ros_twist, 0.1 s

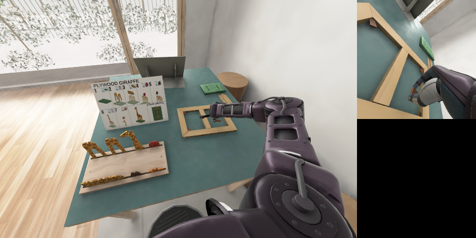R 498 -460 860, -13 -23 -96, 84 -55 2, 5, tips 13 27 105, 13 54 106, 5 37 59, -8 34 53, -18 33 47. Base. Head -24 48. Camera 123 -35 1443, 61 -27 -75, -41 -91 0

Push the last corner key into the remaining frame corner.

twist: {linear: {x: -0.002, y: -0.093, z: -0.030}, angular: {x: -0.08, y: 0.00, z: -0.77}}
gripper: {position: 0.000}
thumb: {thumb_x: 0.000, thumb_y: 0.000, thumb_z: 0.000}
index: {index_x: 0.000, index_y: 0.000, index_z: 0.000}
middle: {middle_x: 0.000, middle_y: 0.000, middle_z: 0.000}
ring: {ring_x: 0.000, ring_y: 0.000, ring_z: 0.000}
little: {little_x: 0.000, little_y: 0.000, little_z: 0.000}
cmd_vel: {linear: {x: 0.000, y: 0.000}, angular: {z: 0.00}}
head: {pan: 0.00, tilt: 0.00}
